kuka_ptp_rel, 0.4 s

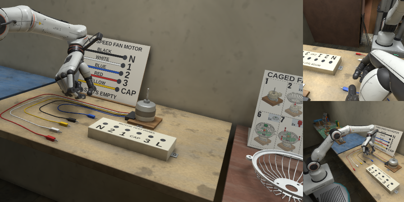R joints 0 46 57 -91 150 127, 626 -162 74, 3 -55 -84, -100 0 -4, 7, tips 24 46 155, 25 87 157, 9 62 105, -14 57 94, -30 56 85. Torso joints 332. Base. Camera -211 -757 444, 88 35 -33, 40 -91 13

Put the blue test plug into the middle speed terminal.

PTP_REL {A1 -0.02, A2 -0.04, A3 -0.08, A4 -0.29, A5 0.32, A6 -0.32}
GRIP(7.9)
SET_torso({t1 -16.3})
